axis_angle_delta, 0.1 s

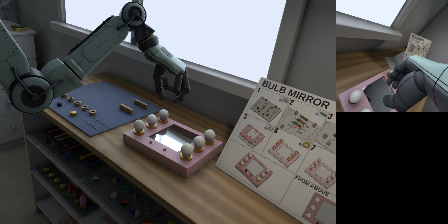R 610 -186 168, 1 -1 -100, 49 -87 1, 28, tips 19 33 149, 30 79 150, 8 79 150, -13 48 79. Base. Camera -21 -716 498, 69 58 -43, 67 -74 9

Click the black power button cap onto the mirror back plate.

position: -1.8 4.9 0.3; rotation: 0.01 0.09 1.00 5.5; thumb: 0.0 0.0 0.0; index: 0.0 0.0 0.0; middle: 0.0 0.0 0.0; ring: 0.0 0.0 0.0
base: 0.0 0.0 0.0
